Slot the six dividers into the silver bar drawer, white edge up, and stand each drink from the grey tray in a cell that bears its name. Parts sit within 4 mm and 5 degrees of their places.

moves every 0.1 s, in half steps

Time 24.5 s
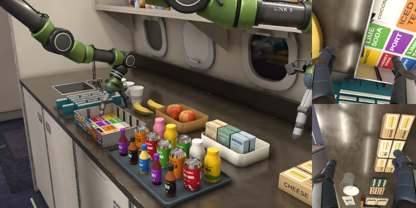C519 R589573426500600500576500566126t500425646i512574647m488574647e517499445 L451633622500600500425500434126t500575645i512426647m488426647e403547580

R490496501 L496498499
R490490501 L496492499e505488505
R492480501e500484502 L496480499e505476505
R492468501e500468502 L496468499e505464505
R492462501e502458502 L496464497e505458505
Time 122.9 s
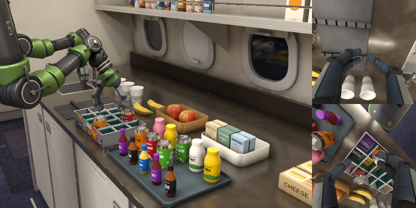C519 R457607553498600501403498522059t500462646i512537647m488537646e400568481 L403612676500600500447500585012t500515645i512486647m488486646e357553595

R601496397
R601498397
R601500399
R601500397
R601500397
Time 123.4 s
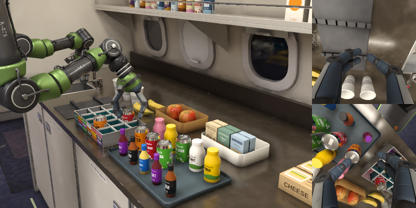C519 R478607532498600501403498522059t500462646i512537647m488537646e400568477 L404612676500600500447500585012t500515645i512486647m488486646e357553595

R603498397499500496500
R603498397
R598498400
R589498407
R578498420
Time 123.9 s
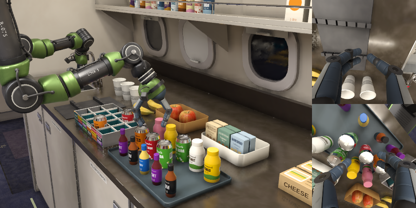C519 R498607512499600501403499522059t500462646i512537647m488537646e405568477 L404612676500600500447500585012t500515645i512486647m488486646e357553595

R559498439
R540498459
R519498476
R508498489
hold
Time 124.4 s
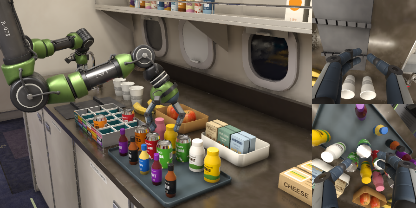C519 R506607504500600500403500522059t500462646i512537647m488537646e410567477 L404612675500600500447500585012t500515645i512486647m488486646e357553594

hold
hold
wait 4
R496510497
R496522497
R497546495
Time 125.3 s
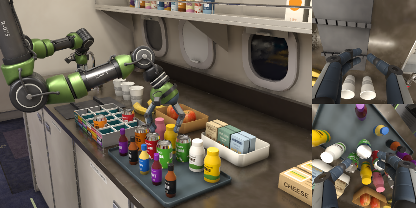C519 R506608504500600500403500522059t500462646i512537647m488537646e409567477 L404612676500600500447500585012t500515645i512486647m488486646e357553594

R499564496
R499574496
R498572498
R498556498
R498540500
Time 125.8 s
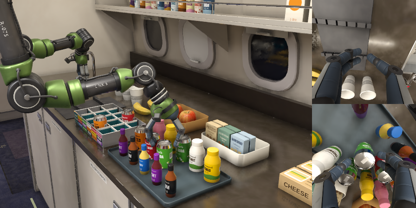C519 R506621503500600500403500522059t500462646i512537647m488537646e408567477 L404612676500600500447500585012t500515645i512486647m488486646e357553594

R498522500
hold
hold
hold
hold
Rt500508500i500492500m500492500
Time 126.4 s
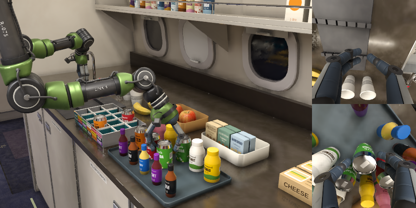C519 R506624504500600500403500522058t500462646i512537647m488537646e408567477 L404612676500600500447500585012t500515645i512486647m488486646e357553594

Rt500503500i500498500m500498500
Rt500512498i500491499m500491499
Rt500501500i500495500m500495500
Ri500499500m500499500
Rt500510498i500493499m500493499
Rt500521494i500486497m500487497
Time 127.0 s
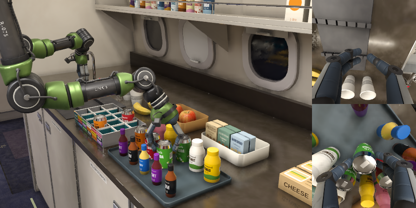C519 R506624504500600500403500522048t500467646i512532647m488532646e408567477 L404612676500600500447500585012t500515645i512486647m488486646e357553594

Rt500528490i500480495m500481495
R498492498t500525491m500480495
R498478498t500525491i500478494m500479494
R498454498t500524492m500478494
R498426498
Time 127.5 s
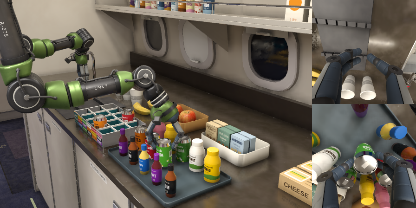C519 R506622503500600500403500522045t500470644i512532646m488532646e408567477 L404612676500600500447500585012t500515645i512486647m488486646e357553594

R493398505
R484378516
R465378538
R441396563
R422426584
